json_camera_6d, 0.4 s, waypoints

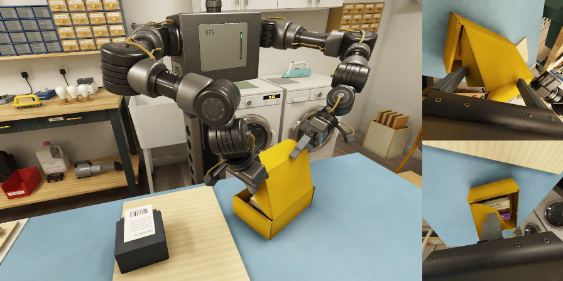R 115 132 598, 37 68 64, -62 -34 71, 0. L 264 52 674, -58 81 10, -45 -21 -87, 110. Base. Camera 1304, -5 -89 -45
{"right": {"position": [0.115, 0.132, 0.598], "rotation": [-0.697, 0.655, -0.292, -0.616, -0.339, 0.711], "gripper": 0.000}, "left": {"position": [0.264, 0.052, 0.674], "rotation": [0.680, 0.546, -0.489, -0.453, -0.211, -0.866], "gripper": 0.110}, "base": [0.000, 0.000, 0.000]}

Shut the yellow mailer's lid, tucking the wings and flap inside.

{"right": {"position": [0.084, 0.146, 0.643], "rotation": [-0.701, 0.633, -0.329, -0.622, -0.316, 0.717], "gripper": 0.040}, "left": {"position": [0.236, 0.064, 0.721], "rotation": [0.670, 0.394, -0.629, -0.608, -0.196, -0.770], "gripper": 0.110}, "base": [0.000, 0.000, 0.000]}
